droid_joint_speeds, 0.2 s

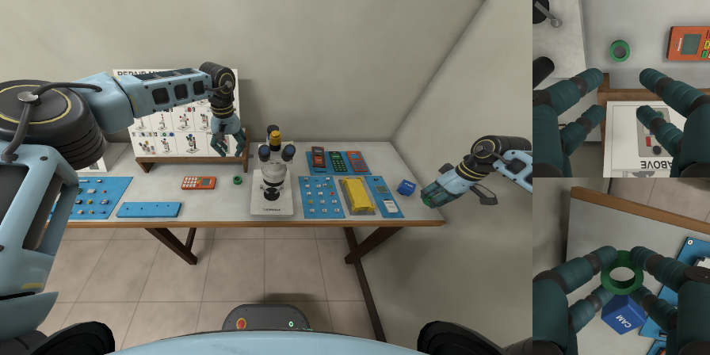R joints 74 77 -84 71 -90 79 69, 454 -558 866, 1 0 -100, -26 97 0, 9, tips 19 -10 130, 19 14 130, -19 14 130, -19 -14 130. L joints 107 16 -115 60 -66 81 128, 586 117 972, -1 0 -100, 1 100 0, 29, tips 19 22 131, 19 -23 131, -19 -23 131, -19 22 131. Torso joints 675. Base. Head 0 50. Camera 131 -2 1370, 64 0 -77, 0 -100 0

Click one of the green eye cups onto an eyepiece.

[0.00, 0.01, 0.00, 0.01, 0.00, 0.01, 0.00, 1.00, 0.000, 0.000, 0.000, 0.000, 0.000, 0.000, 0.000, 0.000, 0.000, 0.000, 0.000, 0.000, -0.42, -0.09, -0.22, -0.07, -0.12, -0.47, 0.06, 0.75, 0.000, 0.000, 0.000, 0.000, 0.000, 0.000, 0.000, 0.000, 0.000, 0.000, 0.000, 0.000, -0.002, 0.000, 0.000, 0.00, 0.00, 0.00]
